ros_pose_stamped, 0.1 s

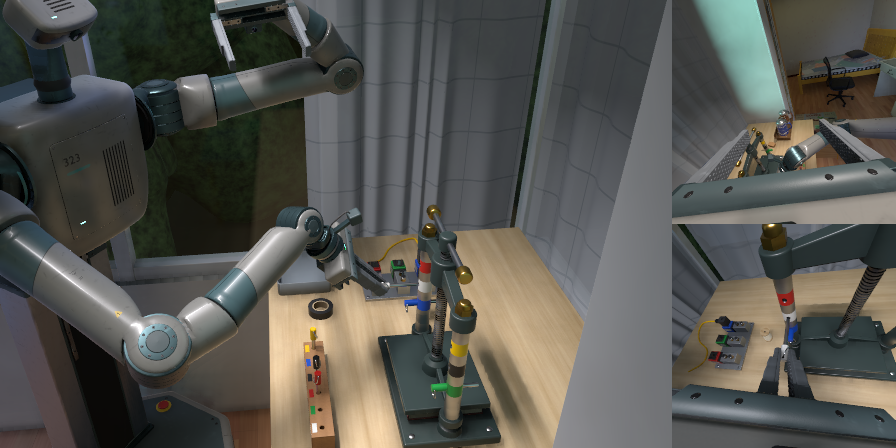R 637 234 968, 41 53 -75, 55 -79 -26, 12. L 428 184 1446, 69 -61 -40, -69 -72 -9, 128. Camera 1070 -727 1756, -42 75 -52, 88 48 -1
right_pose: {position: {x: 0.6366, y: 0.2339, z: 0.9676}, orientation: {x: -0.904, y: -0.235, z: -0.282, w: 0.217}}
right_gripper: {position: 0.0125}
left_pose: {position: {x: 0.4281, y: 0.1837, z: 1.4465}, orientation: {x: 0.767, y: -0.332, z: 0.523, w: 0.168}}
left_gripper: {position: 0.1280}

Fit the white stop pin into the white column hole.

right_pose: {position: {x: 0.6434, y: 0.2392, z: 0.9673}, orientation: {x: -0.904, y: -0.235, z: -0.283, w: 0.218}}
right_gripper: {position: 0.0001}
left_pose: {position: {x: 0.4280, y: 0.1836, z: 1.4465}, orientation: {x: 0.767, y: -0.332, z: 0.523, w: 0.168}}
